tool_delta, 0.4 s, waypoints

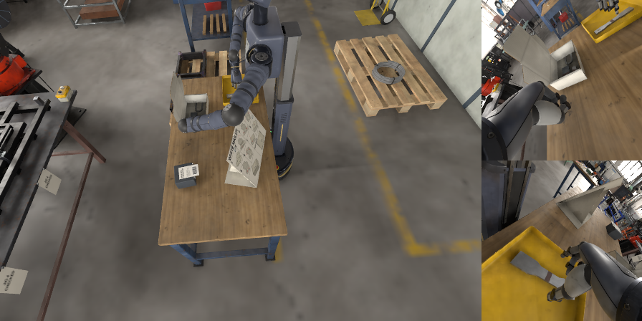R -76 1208 1357, 0 100 0, 13 0 -99, 57, tips 15 1 126, 20 95 127, 5 49 100, -10 41 66, -21 39 60. L -344 1113 884, 0 100 0, 29 0 -96, 0, tips 34 -65 101, 20 -42 63, 5 -41 64, -10 -37 59, -22 -38 54. Base. Camera 1280, -5 85 52, 100 6 0

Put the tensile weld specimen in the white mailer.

R500500500500500500513t500487498i495510497m501495475r500500500l500500500 L500500500t500500500i500500500m500500500r500500500l500501501
